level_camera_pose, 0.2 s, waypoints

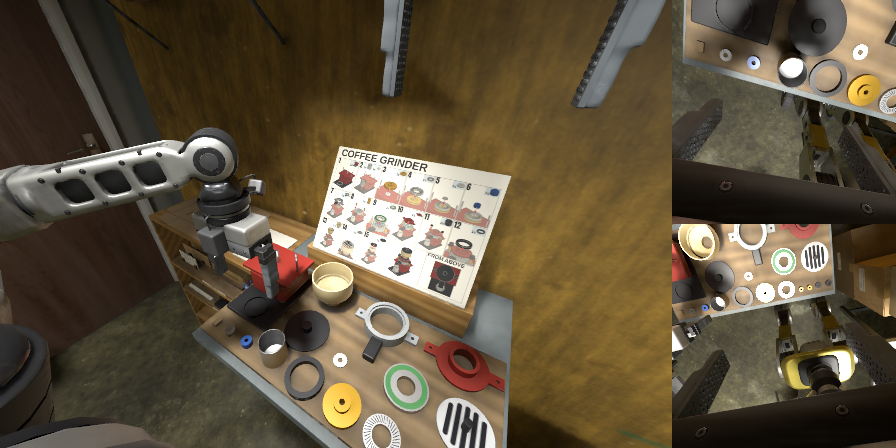R 98 10 196, 0 100 0, 86 0 -51, 110. L -155 308 308, 2 100 -5, 88 -5 -47, 110. Base. Camera 553, 0 54 84, 100 0 0
R525503299500600500586500449110 L461577327502600495588495453110 B500500500

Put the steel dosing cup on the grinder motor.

L466578326500600500585500447110
